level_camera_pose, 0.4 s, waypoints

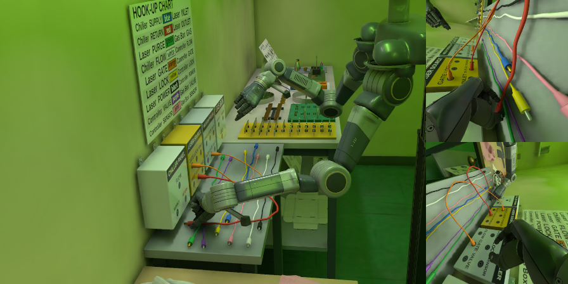R 59 510 1673, -68 71 15, -21 0 -98, 10, tips 15 29 124, 15 65 125, 7 43 74, -10 40 66, -22 39 60. L -111 716 1253, -64 75 18, -21 6 -98, 9, tips 14 -29 124, 15 -64 126, 6 -43 75, -10 -40 66, -21 -39 60. Base. Camera 730, -3 34 94, 100 8 0
R515628668432571515479500402010t500500500i500500500m500500500r500500500l500500500 L472679563436575518479506402009t500500500i500500500m500500500r500500500l500500500 B500500500

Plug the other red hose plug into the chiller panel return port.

L472680563436575518479506402003t502496501i501506500
